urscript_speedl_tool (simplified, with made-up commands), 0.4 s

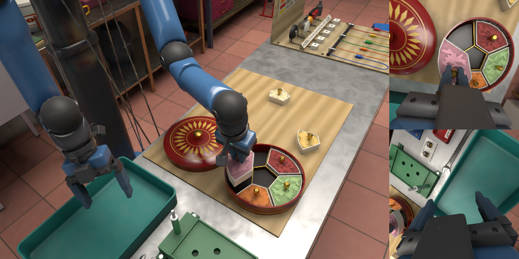R -249 574 375, 21 94 -27, -97 18 -13, 94. L 77 631 527, 14 97 19, 81 0 -58, 15. Camera 747, -5 70 71, 100 8 0

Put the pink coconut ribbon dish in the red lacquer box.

right: speedl(in_tool([0.000, 0.000, 0.000, 0.00, 0.00, 0.00]), a=5)
right: rq_move(0)
left: speedl(in_tool([-0.025, -0.002, 0.080, 0.02, -0.02, 0.00]), a=5)
left: rq_move(255)
